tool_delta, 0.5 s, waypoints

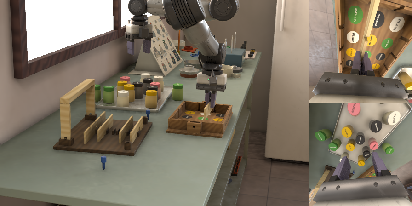R -55 340 2003, 0 100 0, 86 0 51, 59. L 200 467 1698, -1 100 -5, -97 0 26, 5. Base. Camera 539, 0 27 96, 100 -2 0

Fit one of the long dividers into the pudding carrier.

R500500500 L499500512500496500495 B500500500
